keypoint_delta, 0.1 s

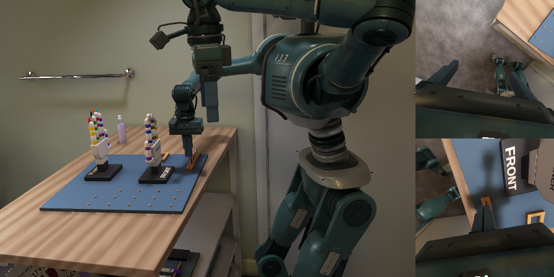R -99 472 1267, 0 100 0, -98 0 18, 1. L -9 179 722, 0 100 0, -9 0 100, 110. Base. Camera 552, -2 32 95, 100 7 0

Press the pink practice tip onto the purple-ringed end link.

R499457469496500500505500499 L500500500 B500500500
